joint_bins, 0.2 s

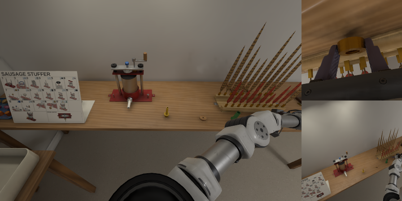R joints 48 89 120 32 111 60 98, 716 -663 33, 68 -17 -71, 25 97 0, 43. Torso joints 601. Base. Camera 252 1 616, 71 1 -70, 1 -100 0

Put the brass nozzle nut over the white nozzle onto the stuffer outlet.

115 145 125 155 127 139 116 77 128 128 128 128
